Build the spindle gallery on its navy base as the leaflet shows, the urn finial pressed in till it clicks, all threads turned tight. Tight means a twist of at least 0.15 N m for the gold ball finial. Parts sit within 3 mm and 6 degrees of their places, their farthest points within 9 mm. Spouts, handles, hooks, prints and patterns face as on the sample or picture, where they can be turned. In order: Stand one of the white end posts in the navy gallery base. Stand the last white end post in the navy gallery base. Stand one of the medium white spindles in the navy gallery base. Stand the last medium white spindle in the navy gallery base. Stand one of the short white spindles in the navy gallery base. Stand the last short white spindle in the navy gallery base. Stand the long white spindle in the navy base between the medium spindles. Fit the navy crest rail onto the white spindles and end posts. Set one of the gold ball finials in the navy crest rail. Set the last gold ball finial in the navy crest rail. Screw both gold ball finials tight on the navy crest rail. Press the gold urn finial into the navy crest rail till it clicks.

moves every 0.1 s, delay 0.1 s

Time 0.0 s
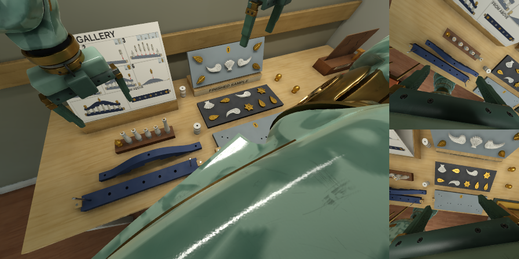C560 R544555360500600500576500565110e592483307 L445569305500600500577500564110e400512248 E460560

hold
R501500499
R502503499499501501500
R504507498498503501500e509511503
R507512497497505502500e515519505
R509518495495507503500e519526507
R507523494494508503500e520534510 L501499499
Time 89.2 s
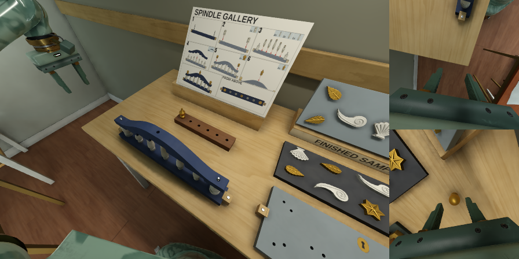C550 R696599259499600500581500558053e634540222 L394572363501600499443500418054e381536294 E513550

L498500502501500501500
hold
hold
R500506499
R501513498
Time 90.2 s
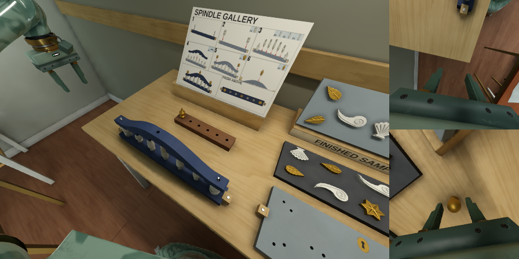C550 R697609258499600500582500558053e634544224 L392573365500600500444500417054e382536294 E513550

hold
hold
R500499499500500499460
R500499499500500499460
R500499499500500500467
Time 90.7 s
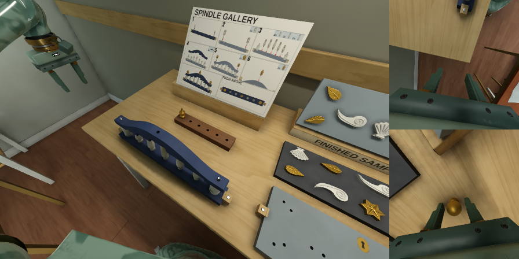C550 R697610258500600500581500558033e634545224 L392573365500600500444500417054e382536294 E513550

hold
R499498501
R498491501
R495482501500499500500
R487473504500495500500
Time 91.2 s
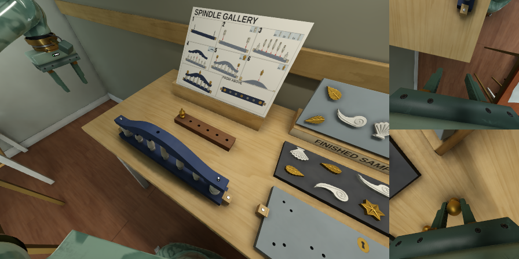C550 R696609259500600500581500558029e634544223 L392573365500600500443500417054e382536294 E513550

R478466508500492500500
R470462512500488501500
R466462514500485501500
R464463514500484501500
R463464515500484501500
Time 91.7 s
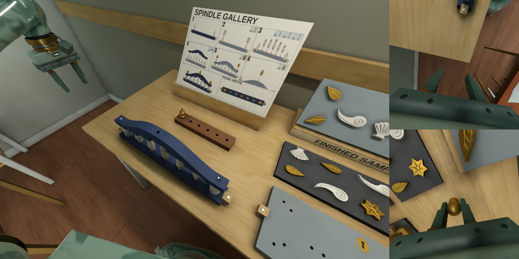C550 R684591264501600500570499571029e635538211 L392573365500600500444500417054e382536295 E513550

R463465516500484501500
R462466516499483501500
R461467516499483501500
R462466516500483501500
R462466516500484501500
